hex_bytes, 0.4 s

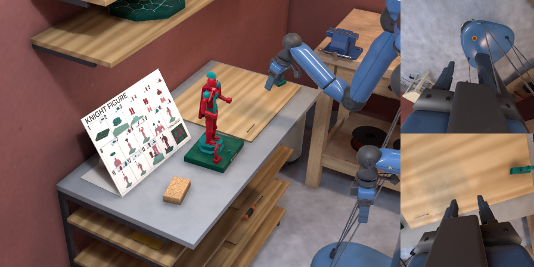R 305 1205 2103, -26 95 19, 64 2 77, 47. L 539 1295 1423, 7 100 -1, 19 0 98, 59. Base. Camera 2170, 0 57 82, 100 -1 0

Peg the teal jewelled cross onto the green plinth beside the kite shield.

922C7F8AA7D472F86F7EB8008008008008008005F3800800800
